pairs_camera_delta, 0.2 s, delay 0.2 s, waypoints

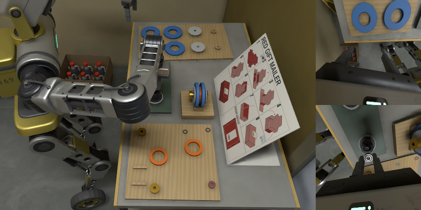R -14 -74 1041, 0 60 80, 100 8 -6, 25. L -126 -444 1286, 0 60 80, -27 77 -57, 83. Base. Camera 909, 0 -60 -80

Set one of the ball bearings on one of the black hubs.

R: position x=+1 y=-6 z=+11 rotation rx=-0.1 ry=-0.2 rz=-0.5 grip=-8 | L: position x=+0 y=+0 z=+0
